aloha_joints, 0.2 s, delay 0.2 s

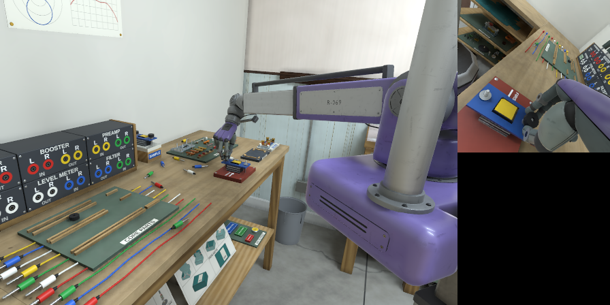R joints -4 80 296 31 -101 -123, 733 129 67, -1 0 -100, -61 79 0, 17, tips 14 32 121, 25 64 123, 6 64 123, -8 29 71, -16 30 61. Torso joints 701. Base. Camera -312 568 466, 87 -37 -32, -38 -92 5
[-0.065, 1.398, 0.296, 0.534, -1.768, -2.150, 0.18, 0.014, 0.032, 0.121, 0.025, 0.064, 0.123, 0.006, 0.064, 0.123, -0.008, 0.029, 0.071, -0.016, 0.030, 0.061, 0.701, 0.000, 0.000, 0.000]

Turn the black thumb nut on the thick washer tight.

[-0.026, 1.373, 0.196, 0.656, -1.217, -1.436, 0.02, 0.017, 0.046, 0.116, 0.022, 0.055, 0.121, 0.006, 0.056, 0.119, -0.008, 0.028, 0.065, -0.016, 0.030, 0.059, 0.701, 0.000, 0.000, 0.000]
